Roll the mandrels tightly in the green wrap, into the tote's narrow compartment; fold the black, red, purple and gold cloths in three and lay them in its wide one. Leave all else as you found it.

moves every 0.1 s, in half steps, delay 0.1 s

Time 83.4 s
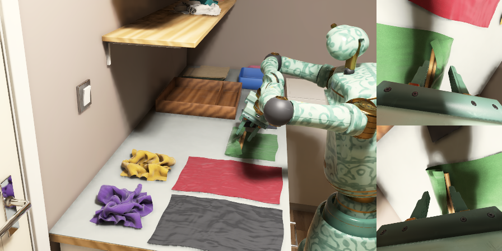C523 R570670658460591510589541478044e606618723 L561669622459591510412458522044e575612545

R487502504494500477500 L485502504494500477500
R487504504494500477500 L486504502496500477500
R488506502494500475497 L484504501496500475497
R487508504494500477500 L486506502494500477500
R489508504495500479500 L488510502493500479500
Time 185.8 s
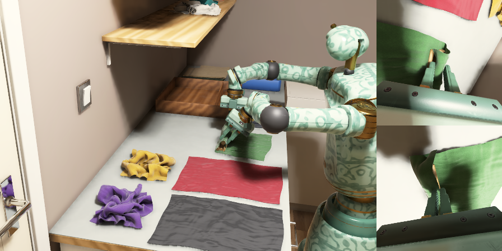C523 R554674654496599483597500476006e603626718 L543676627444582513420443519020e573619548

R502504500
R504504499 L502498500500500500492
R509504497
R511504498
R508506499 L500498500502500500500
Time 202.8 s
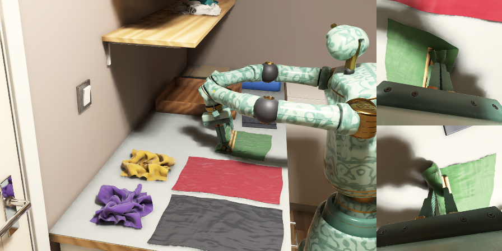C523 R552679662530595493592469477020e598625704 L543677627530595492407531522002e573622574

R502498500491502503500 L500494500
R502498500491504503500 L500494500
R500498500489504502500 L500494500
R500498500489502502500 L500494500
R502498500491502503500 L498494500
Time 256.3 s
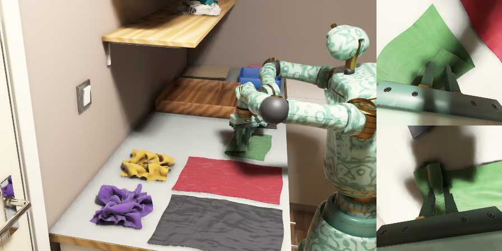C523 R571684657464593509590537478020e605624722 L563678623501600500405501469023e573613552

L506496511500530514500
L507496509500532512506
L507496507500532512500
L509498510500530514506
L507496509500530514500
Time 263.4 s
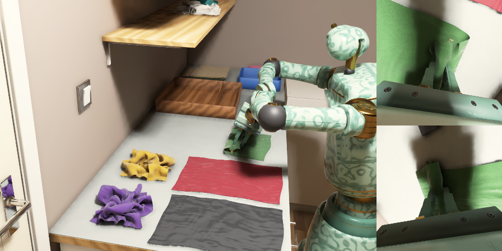C523 R566683658463592509590538477020e606624722 L558682630464593509410463522021e573620553

hold
hold
hold
L498500500500498502510
L498498500500498502507
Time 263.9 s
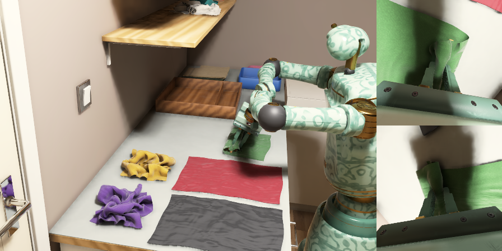C523 R566683658463592509590538477020e606624722 L557682630464593509410463522021e573620553

hold
L502498500
L504492501
L506486499
L506482499
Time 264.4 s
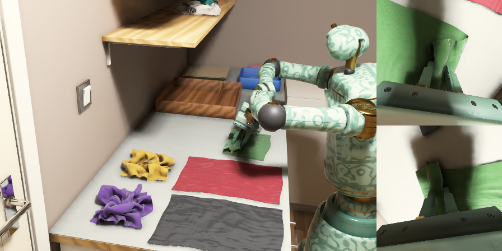C523 R566683658463593509590538478020e606624722 L557681630463593509410462522028e573620553

L504484499500498498497
L500488498500490490500
L495494495499480482500
L490496496498476477500
L490496496498474477495
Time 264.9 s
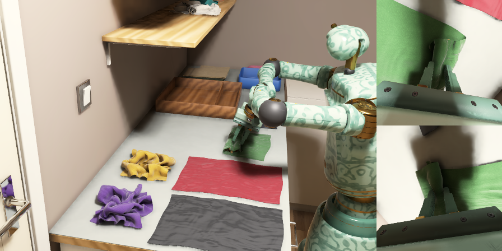C523 R566683658463593509590538478020e606624722 L557678629469595506406469515025e573617554

L490496496498474477500
L491496494497474479500
L491500494499474484500
L491502494502474486500
L493504495504474488500
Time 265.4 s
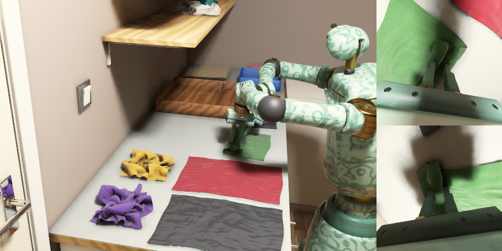C523 R566683658463593509590538478020e606624722 L555677628488599499401488492020e573615557

L493504495502474490500
L491504494502474490500
L490504496502476490500
L494502497501484494500
hold
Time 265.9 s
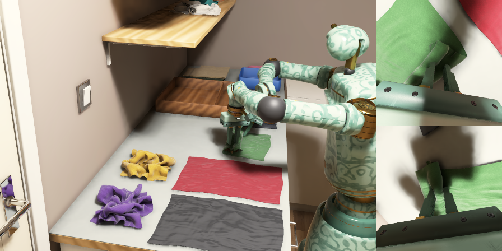C523 R566683658463593509590538478020e606624722 L553678627498600499404498471020e573615557

hold
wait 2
L502500500
L502502500
L500504500
hold
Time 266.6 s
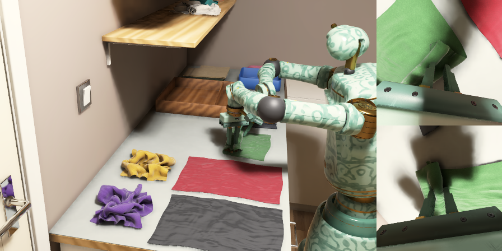C523 R566683658463593509590538478020e606624722 L552679627499600499406499466020e573615558

L500502500
L502502500500500500497
L502502500500500500508
L500502500
hold
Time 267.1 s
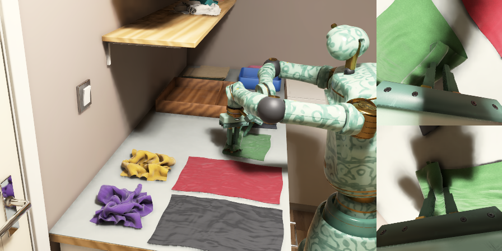C523 R566683658463593509590538478020e606624722 L552679627499600499406499466018e573616558

hold
hold
hold
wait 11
R500500500500500500510
R502498500500500500508
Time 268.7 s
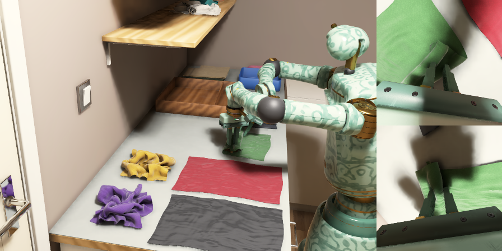C523 R566683658463593509590538478020e606624722 L552679627500600499406499467018e573616558

hold
L502502498
R504492499
R507486497
R507482497
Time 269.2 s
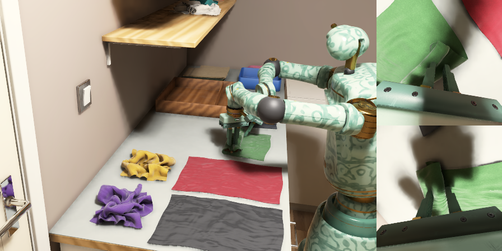C523 R567682658463593509590538478028e606624722 L552679627500600499406499466018e573616558

R506484499500498498497
R502490500500490490500
R496494499499482482497
R492496501498476477500
R492498501498476475500
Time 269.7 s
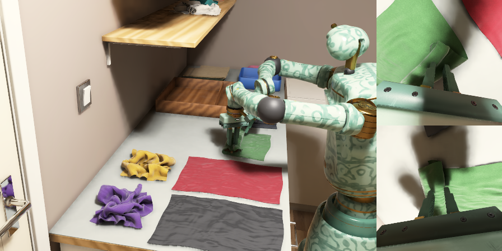C523 R567679658468594507593533482023e606622722 L552679627500600500406499466018e573616558

R492498501498476475497
R492498499498476477500
R494500499499474482500
R494502501502474486500
R492504501502474490500
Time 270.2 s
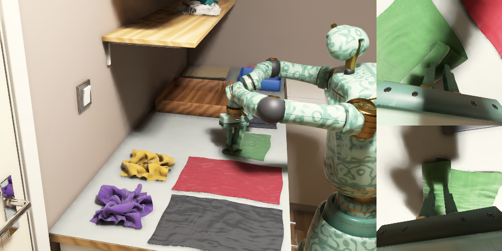C523 R565679658489599500599511506020e605624721 L552679627500600500406499466018e573616558

R492504501502474490500
R494504501502474490500
R494504499504476490500
R496502499503484494500
hold
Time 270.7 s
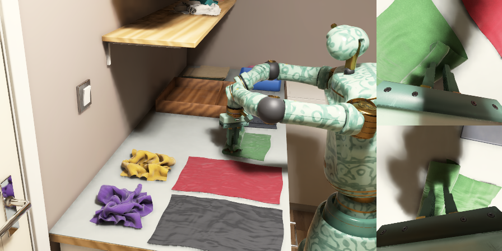C523 R563680658499600500595501530020e603626718 L552679627500600499406499466018e573616558

hold
hold
hold
R500502500
hold
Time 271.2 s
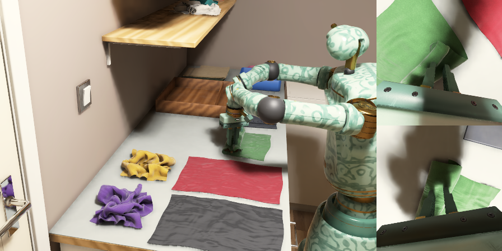C523 R562680658500600500595500533020e603626717 L552679627500600500406500466018e573616558

hold
R502502498
hold
R502502498 L502500498
R506502499 L507502497
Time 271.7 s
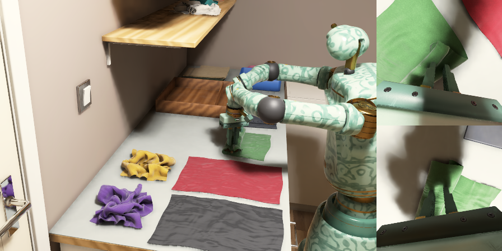C523 R563681658500600500595500532020e603627717 L552679627500600500406499466018e573616558

R513502496 L511502496
R515502496 L515502496
R513502496 L513502496
R513502496 L513502496
R513502496500500500497 L513502496
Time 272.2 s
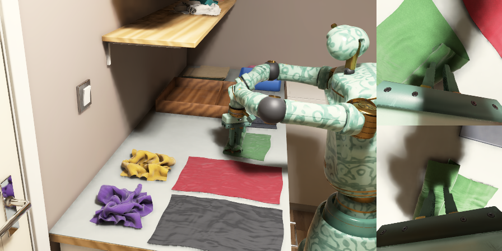C523 R565681657500600500595500533020e603626718 L555679626500600499406499467018e573615556

R512500498500500500508 L513502494
R512502498 L513500494
R513502496 L513500496
R515500496 L515502496
R515500496 L513502496
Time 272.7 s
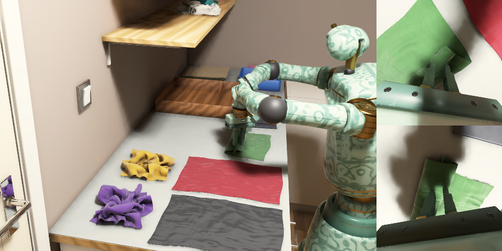C523 R568681656500600501595500533018e604626718 L558679625499600499406499466018e573614555

R513500496 L513500496
R513502496 L513500496
R513502496 L515502496
R513500496 L515502496
R513500496 L513500496
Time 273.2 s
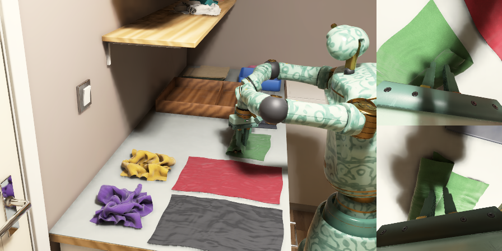C523 R572681655500600500595500533018e604626719 L562679624499600499406499467018e573614553

R513502496 L513502496
R515502496 L513502496
R515500496 L515502496
R513500496 L515502496
R513502496 L513500496
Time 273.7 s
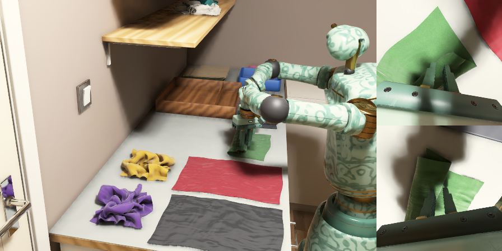C523 R575681654500600500595500532018e604625720 L565679623499600499406499467018e573613552

R511502498 L511500496
hold
hold
hold
hold
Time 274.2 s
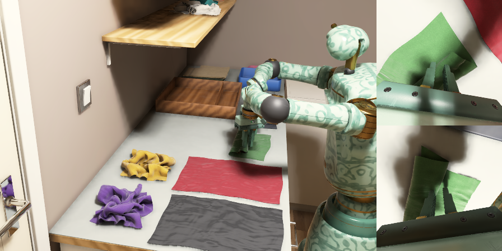C523 R577681654500600500595500533018e604625720 L567679623499600499406499467018e574613551

hold
hold
R500494500 L500494500
R496488501 L496488501
R485490504 L485490504
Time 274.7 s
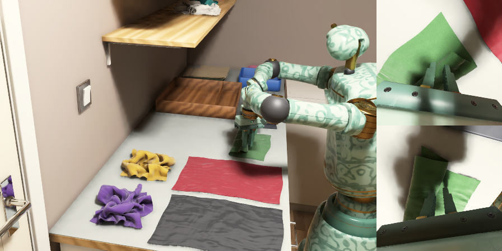C523 R577681654500600500595500533018e604624720 L567679623499600499406499467018e574613551

R477494506 L477496506
R472498508 L472500508
R474500508 L474500508
R483504505 L483504505
R491508503 L493508503
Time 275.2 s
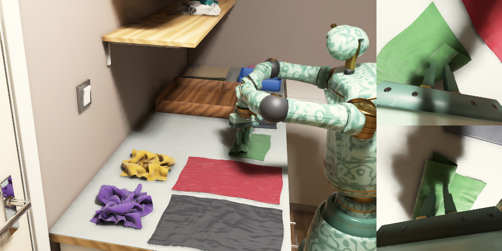C523 R571679655500600501595500533018e604624719 L561678624500600499406499467018e573613553

R498508500
L500502500
hold
hold
hold
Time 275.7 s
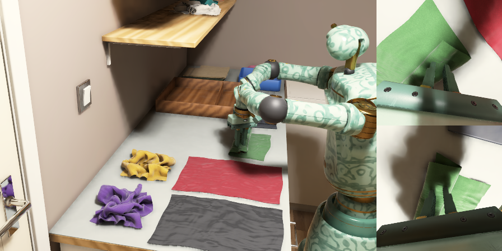C523 R570681656500600501595500533018e604625719 L560679625499600499406499467018e573614554

hold
L500502500
R500500500
R500502500 L502502500
R504502499 L504502499
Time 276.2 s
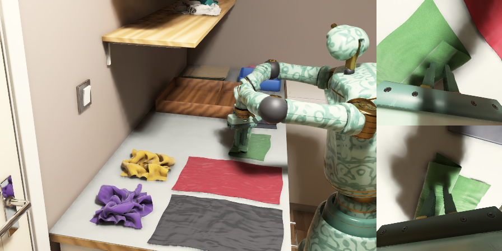C523 R570681656500600501595500533018e604625719 L560679625499600499406499466018e573614554

R509502497 L511502498
R512502498 L513502496
R515502496 L515502494
R515502496 L515502494
R515502496 L517502495
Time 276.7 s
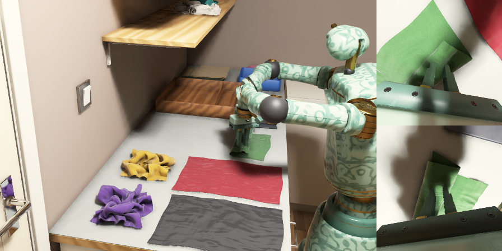C523 R572681655500600500595500533018e604625719 L562679624499600500406499466018e573614553

R515502496 L517502497
R515502496 L515502496
R515502496 L515502496
R515502496 L517502495
R515502496 L517502495
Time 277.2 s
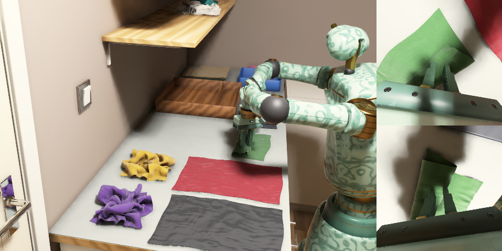C523 R576681654500600501595500532018e604625720 L566679623499600500406499466018e574613552

R515502496 L515502496
R515502496 L515502496
R515502496 L515500494
R515502494 L515500494
R517502495 L517502497
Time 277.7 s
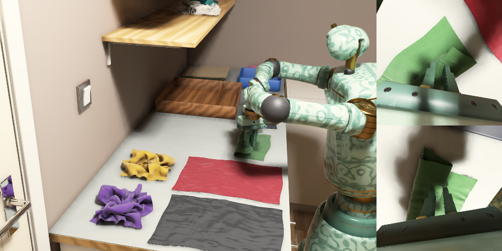C523 R580681653500600501595500533018e605624720 L570680622499600499406499466018e574612550

R517502497 L517502497
R515502496 L515500496
R515502496 L515502496500500498500
R515502496 L515502496
R513502496 L513500496
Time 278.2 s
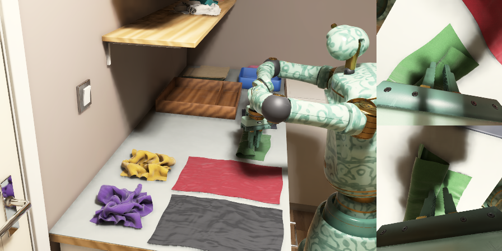C523 R583681652500600500595500532018e605623720 L573680621499600499406499466018e574612549

hold
hold
R502500500 L502502500
hold
R502498500 L502498500
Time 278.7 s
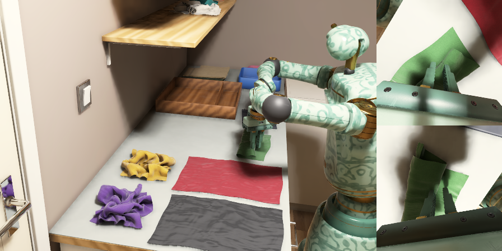C523 R585681652500600501595500533018e605623720 L575680620499600499406499466018e574611549

R500490500 L500490500
R496486501500506500513 L496486501500506500513
R489490502500518500500 L491490503500518500500
R485498504498526500513 L488498502500528500524
R483500503498530500500 L485500504500530500500
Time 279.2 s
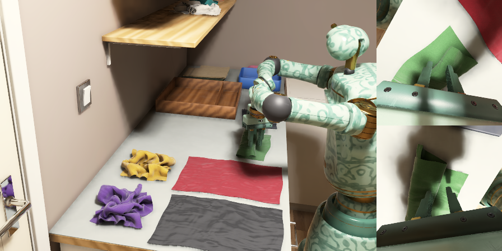C523 R584679652500600501596500529031e605621720 L574678621500600499405499470031e574611549

R483498503500532500513 L487500504500530500513
R486498502500530500500 L487500504502532500500
R484500501500530500512 L487500504502532500513
R483500503500530502500 L485500504500530500500
R483498503500530502513 L485500504500530500513
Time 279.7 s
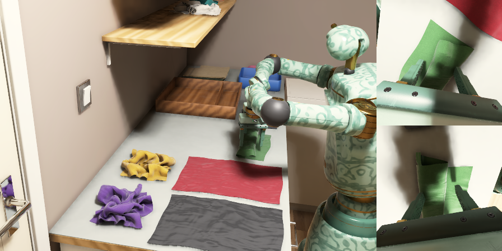C523 R579679653501600500600499499069e604619719 L570678622500600500400500501069e574615549

R483498503500530500500 L487500504500532500500
R488502500500524500500 L489502502500526500500
R494510501500514502500 L496510501500512502500
R500516500 L500516500
R502518500500500502500 L502518500502500502500
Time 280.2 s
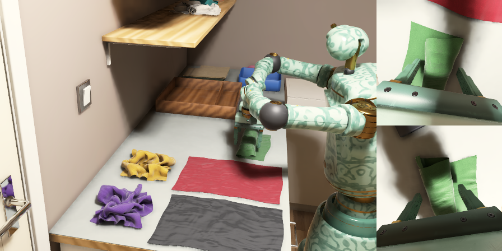C523 R575680653500600500597500476082e604618719 L567679623500600500403500524082e573618550

R502518500 L502518500502500502500
R500518500502500502500 L502518500
R500516500 L502514500500500502500
R502508500500498502500
hold
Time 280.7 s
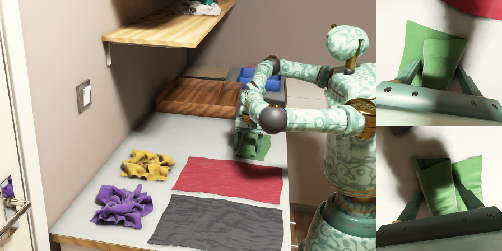C523 R575685653498600501597502476082e604621719 L567684623498600501403498524082e573621550

L500500500
hold
R500500498500500500497 L500500500500500500497
hold
R500498500500502500497 L500498500500500502497
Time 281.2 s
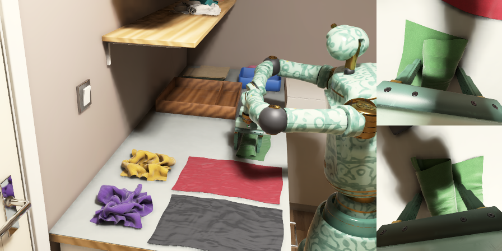C523 R575685653498600500597502477079e604621719 L567684623498600501403498524079e573621550

hold
R498498500500500500497 L498498500502500500497
hold
R500498500502500502497 L500500500500500500497
R500498500 L500500500
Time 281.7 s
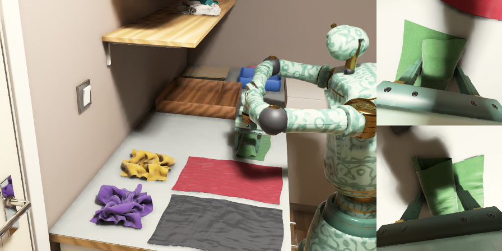C523 R575685653498600500597502476073e604621719 L566684623498600501403497524073e573622550

R500498500500500500497 L500498500500500502497
hold
R500498500500500500497 L500498500500500500497
R500498500 L498498500
R498498500500500502497 L498500502500500502497
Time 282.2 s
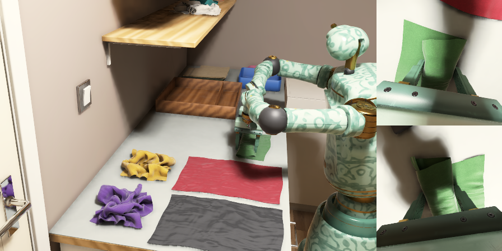C523 R575685653497600501597503476064e604621719 L566684623497600501403497524064e573621550

hold
R500500500500500500497 L500498500500500500497
hold
R500500500500500500497 L500500500500500500497
hold
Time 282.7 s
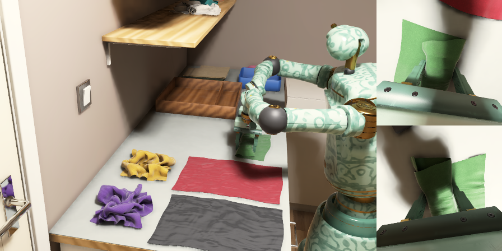C523 R574685653497600501597503476058e604621719 L566684623497600501403497524059e573621550

hold
hold
hold
hold
R502498500502500500503
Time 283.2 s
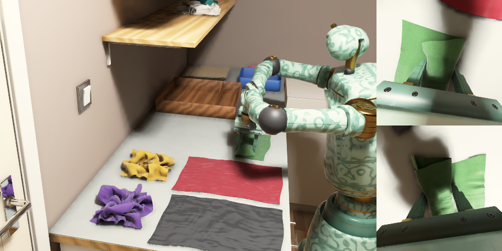C523 R574685653497600500597503476055e604621719 L566684623497600501403497524055e573621550

hold
R502498500500500500500
R500500500
hold
R502500500500500500497
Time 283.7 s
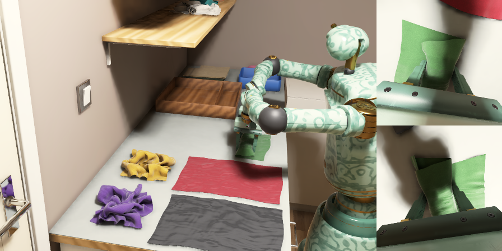C523 R574685653497600501597503476058e604621719 L566684623497600501403497524055e573621550

R502498500500500500509
hold
hold
hold
hold
